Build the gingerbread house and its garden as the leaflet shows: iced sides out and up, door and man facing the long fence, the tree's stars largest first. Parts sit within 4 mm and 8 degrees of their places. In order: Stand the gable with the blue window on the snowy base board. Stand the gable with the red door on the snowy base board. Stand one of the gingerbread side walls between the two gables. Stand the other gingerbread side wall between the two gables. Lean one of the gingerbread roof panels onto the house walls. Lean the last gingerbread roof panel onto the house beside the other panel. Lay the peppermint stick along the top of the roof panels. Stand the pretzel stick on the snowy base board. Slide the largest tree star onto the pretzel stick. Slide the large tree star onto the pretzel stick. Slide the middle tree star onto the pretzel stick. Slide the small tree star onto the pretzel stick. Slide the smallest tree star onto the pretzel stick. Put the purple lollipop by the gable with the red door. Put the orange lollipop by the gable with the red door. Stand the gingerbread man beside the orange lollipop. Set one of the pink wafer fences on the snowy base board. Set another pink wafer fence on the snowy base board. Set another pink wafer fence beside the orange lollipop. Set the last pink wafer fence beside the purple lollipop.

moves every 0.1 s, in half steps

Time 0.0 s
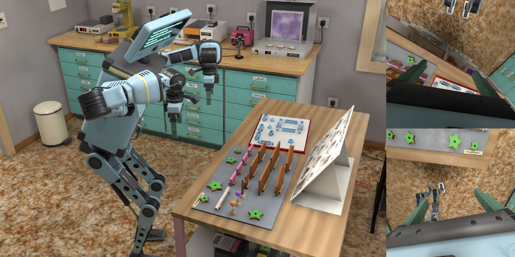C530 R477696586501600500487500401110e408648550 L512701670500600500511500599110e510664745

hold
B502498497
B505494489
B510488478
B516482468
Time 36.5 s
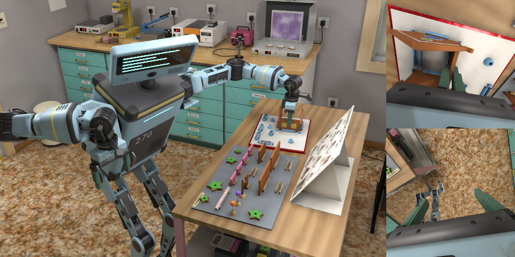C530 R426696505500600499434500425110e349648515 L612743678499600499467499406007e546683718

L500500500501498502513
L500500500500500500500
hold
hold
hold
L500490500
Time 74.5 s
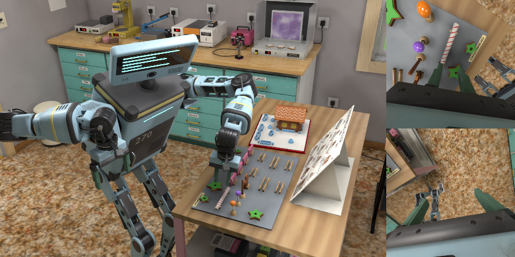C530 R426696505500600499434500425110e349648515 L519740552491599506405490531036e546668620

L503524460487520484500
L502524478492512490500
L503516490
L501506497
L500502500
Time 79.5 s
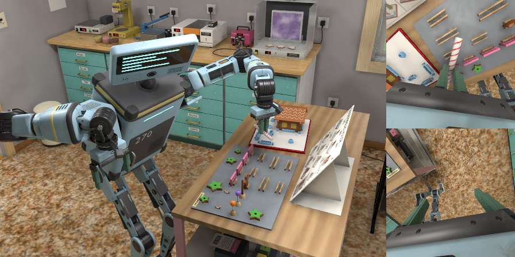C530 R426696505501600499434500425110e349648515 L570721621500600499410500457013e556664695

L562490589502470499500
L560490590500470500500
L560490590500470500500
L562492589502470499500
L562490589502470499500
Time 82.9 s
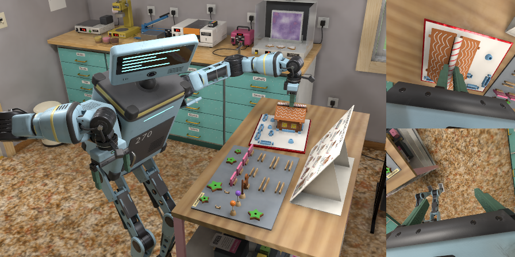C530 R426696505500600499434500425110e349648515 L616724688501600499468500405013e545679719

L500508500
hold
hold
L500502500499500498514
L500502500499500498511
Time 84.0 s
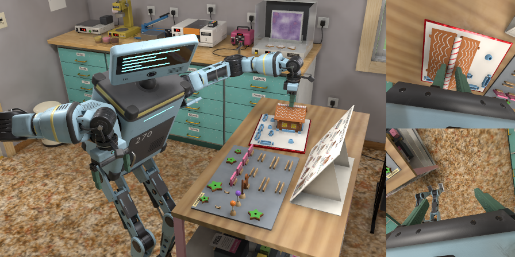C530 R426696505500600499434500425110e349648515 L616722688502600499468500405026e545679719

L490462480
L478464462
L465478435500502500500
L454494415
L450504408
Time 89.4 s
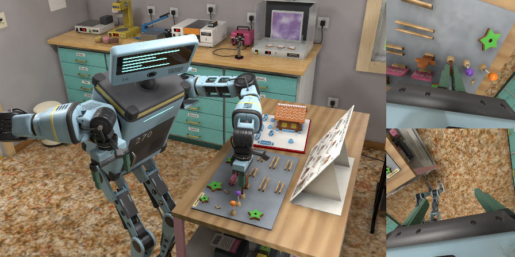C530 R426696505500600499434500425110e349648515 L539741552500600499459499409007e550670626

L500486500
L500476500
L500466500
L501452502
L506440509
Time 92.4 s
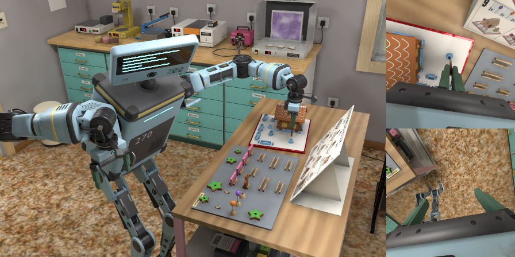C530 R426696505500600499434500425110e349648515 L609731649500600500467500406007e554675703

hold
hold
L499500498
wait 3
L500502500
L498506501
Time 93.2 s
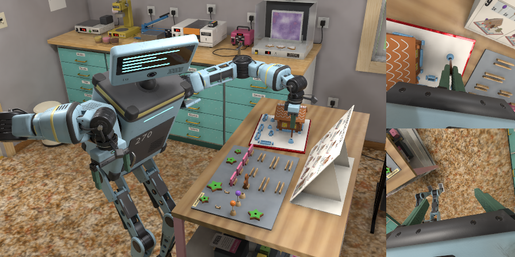C530 R426696505500600499434500425110e349648515 L609733650500600500467500406007e554675704

L498510501499498498500
L499510503
L499508503
L500510500
L500510500
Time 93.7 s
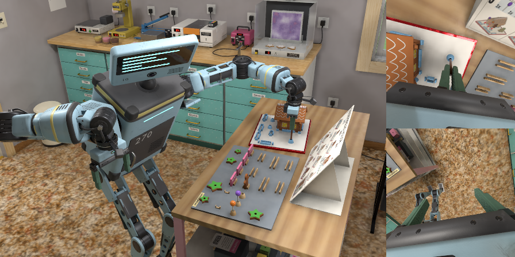C530 R426696505500600499434500425110e349648515 L609735650501600499468500405007e554676704

L500510500
L500510500
L500510500
L500510500
L500510500
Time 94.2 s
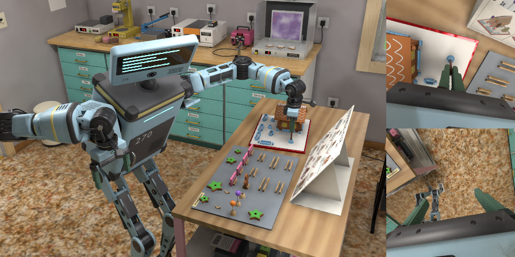C530 R426696505500600499434500425110e349648515 L609738650501600500468500405007e554677704

L500510500
L500510500
L500508500
hold
hold
L500502500500500500514
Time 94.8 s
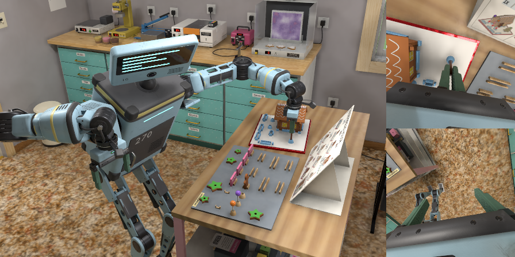C530 R426696505500600499434500425110e349648515 L609740650501600500468500405007e554677704

hold
hold
hold
hold
hold
hold
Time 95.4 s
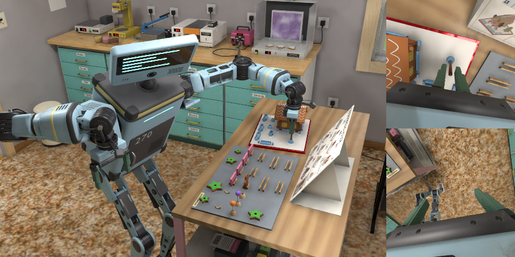C530 R426696505500600499434500425110e349648515 L609740650501600500468500405021e554677704

L500492500
L500482500
L500468500
L498458496500500500540
L482458483500500500540
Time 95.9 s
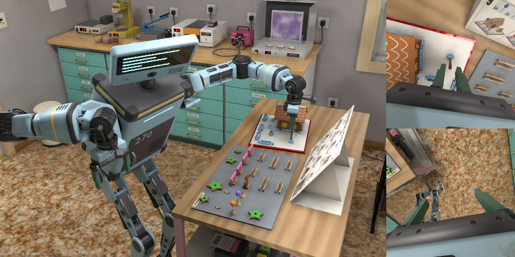C530 R426696505500600499434500425110e349648515 L608732649501600499468500405031e554676705

L462464466500500500540
L443480450500500500538e500486496
L429496438e503484490
L423506434500502500500
L421510433
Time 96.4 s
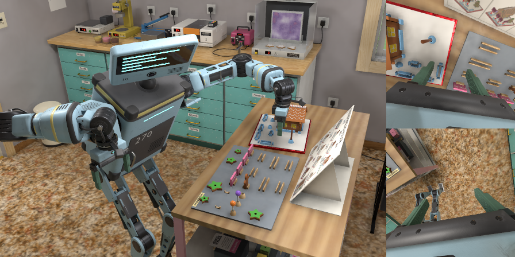C530 R426696505500600499434500425110e349648515 L590730634501600500467500406077e554673703

L423510432
L423510432
L423510432e514488460
L423510432499502503500e513480453
L423508434
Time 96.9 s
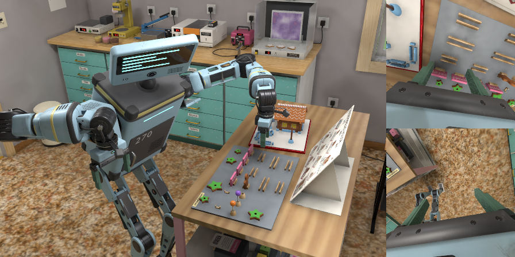C530 R426696505500600499434500425110e349648515 L569732615501600500466500406077e558670693

L423508434
L423510432
L423510432
L423510434e506484424
L423510434500502500500
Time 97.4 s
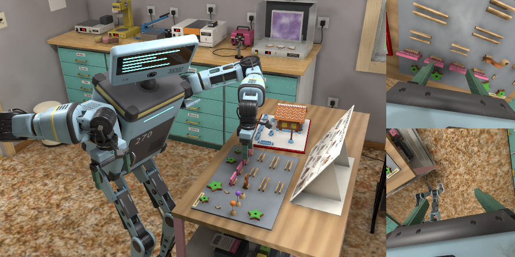C530 R426696505500600499434500425110e349648515 L547735597501600500466500406077e561666673

L422508435
L423508432499502503500
L423510432
L423510434e482494408
L426510435e476492410
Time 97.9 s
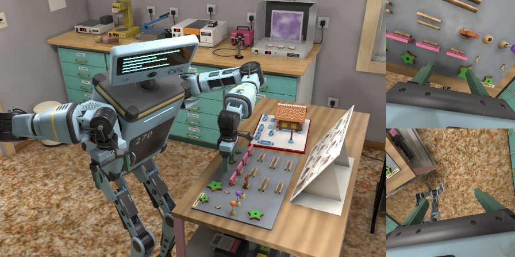C530 R426696505500600499434500425110e349648515 L526738578500600500465500406077e558665648

L430510440
L440514449
L453516459
L469518472
L483520485
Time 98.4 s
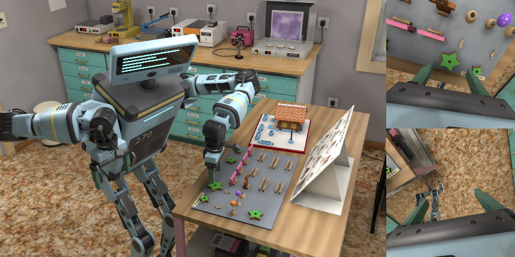C530 R426696505500600499434500425110e349648515 L513742567500600500465500406077e552666630

L494514496500502500500
L499506498
L500502500
hold
hold
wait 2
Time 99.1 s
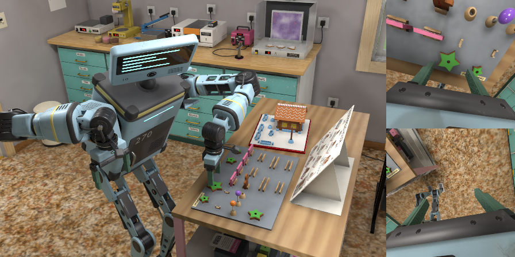C530 R426696505500600499434500425110e349648515 L512743567500600500464500407077e551668629

L500508500
L501518502498498501500
L501534502
L501544502
L500544500
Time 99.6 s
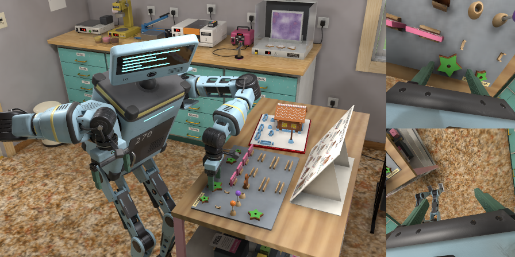C530 R426696505500600499434500425110e349648515 L512751567500600500465500406077e552672629

L499536498
L501522497
L500510500
hold
hold
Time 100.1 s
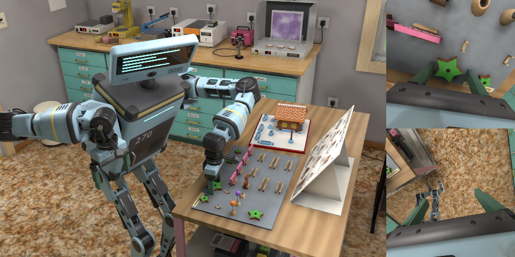C530 R426696505500600499434500425110e349648515 L512756567500600500465500406077e552675628

L500500500499500498460
L500500500499500498460e497490497
L500500500500500500460
L502500499500500500460
L500502500500500500490
L500500500500500500490
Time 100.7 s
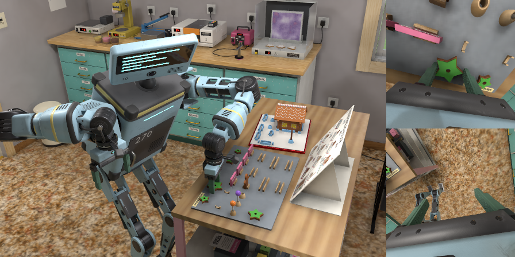C530 R426696505500600499434500425110e349647515 L512756567501600499465500406060e551674627

L500500500500500500490
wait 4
L500492500
L500482500
L503470503
L511462511
L528456527500496500500
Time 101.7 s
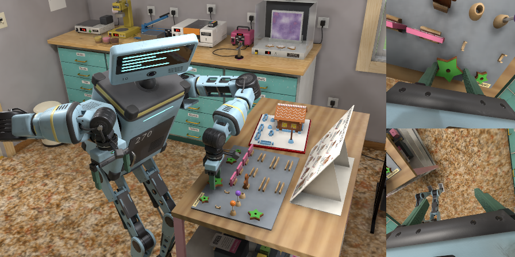C530 R426696505500600499434500425110e349647515 L513749568501600499465499406060e552670630

L546454544500494500500
L560460557500494500500
L570470566503492501500
L574478569503490501500e522490595
L574482569502492499500e516490597
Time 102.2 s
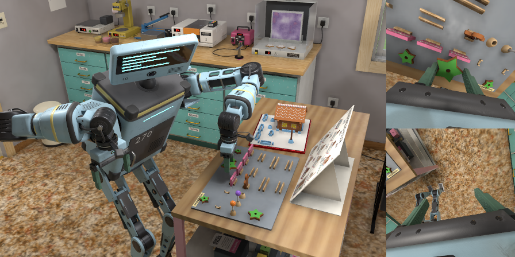C530 R426696505500600499434500425110e349648515 L530740584500600499472499404060e559666652

L574484569500492500500e510500593
L574484569500492500500e504500594
L574486571502492499500
L574484569502492499500
L573480567500492500500
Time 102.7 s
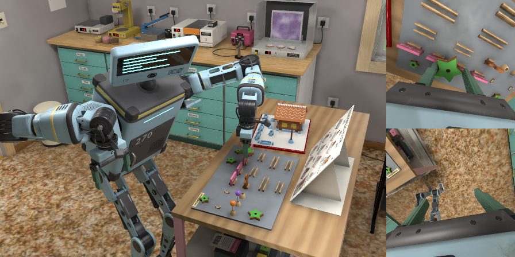C530 R426696505501600499434500425110e349648515 L551735603500600499479499402060e560667678

L574484569502492499500
L574484571502492499500e485510569
L574484569502490499500e483506563
L574486569502490499500
L574486571502492499500
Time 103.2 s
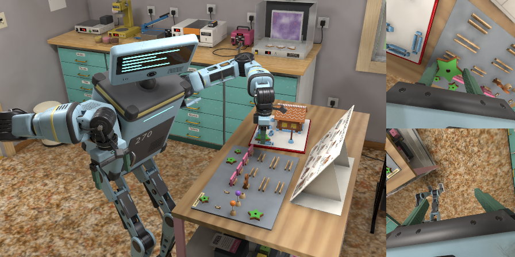C530 R426696505500600499434500425110e349648515 L571731622500600500487500401060e556670698

L576482569500492500500
L574484569500492500500
L570486566501492497500
L567486563501492497500
L559492556502494499500e491498515
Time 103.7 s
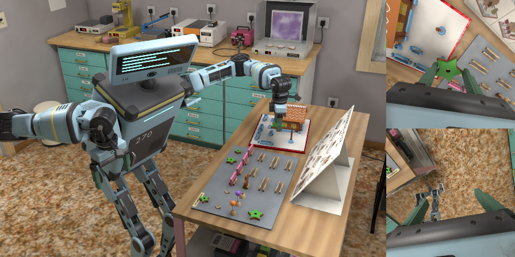C530 R426696505500600499434500425110e349648515 L591726641500600500495500400060e552674708

L549500545500494500500
L531508528
L518514517502498499500
L507512508
hold
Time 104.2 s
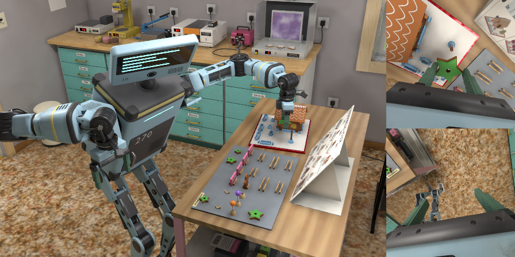C530 R426696505500600499434500425110e349648515 L599729649500600500498500400060e551674709

L500502500
hold
hold
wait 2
L508500499
L522500500498500501500
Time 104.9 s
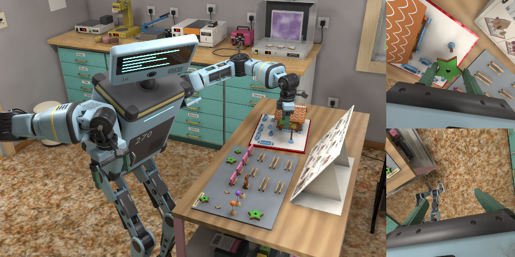C530 R426696505500600499434500425110e349648515 L600729649500600500498500400060e551674708

L535502501
L543504500497502499500
L534510499
L521516498
L509520501
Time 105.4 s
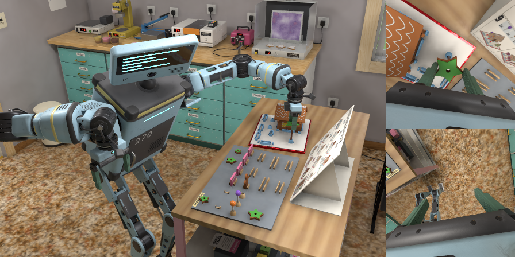C530 R426696505500600499434500425110e349648515 L608732648500600499497499400060e554674704

L503520501
L500528500
L500540500
L500552500
L497556499
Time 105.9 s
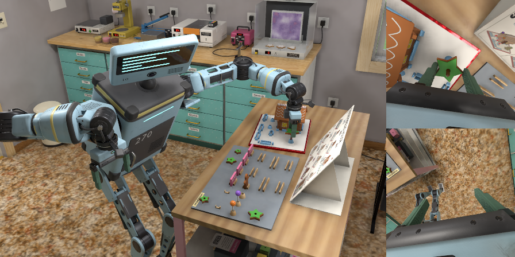C530 R426696505500600499434500425110e349648515 L609742648500600499497499400060e555677703

L497550499
L500538500
L501522502
L500512500
hold
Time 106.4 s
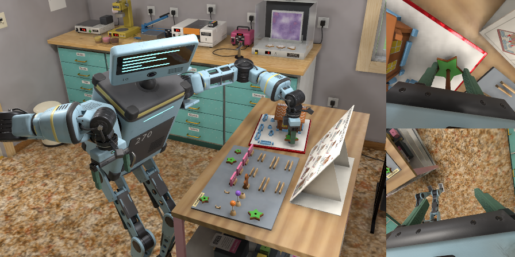C530 R426696505500600499434500425110e349648515 L608750648500600499497499400060e555679702

hold
hold
L500500500500500500514
L500500500500500500513
hold
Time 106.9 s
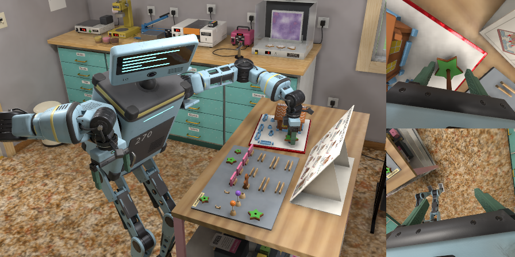C530 R426696505500600499434500425110e349648515 L609750648500600499497499400073e555679702

hold
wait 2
L500488500
L500476500e499488503
L500460500e498484505
L500446500e497484503
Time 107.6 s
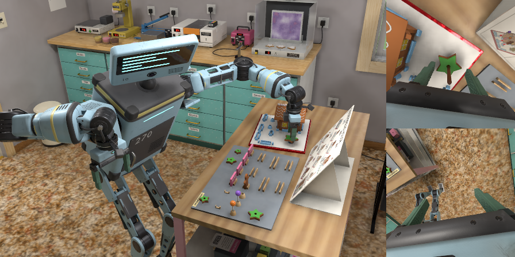C530 R426696505500600499434500425110e349648515 L608743648500600499497499400073e555677703

L500432500e495482504
L502424499e496480502
L500434500e499484498
L500450500e499488498
L500472500e499490498
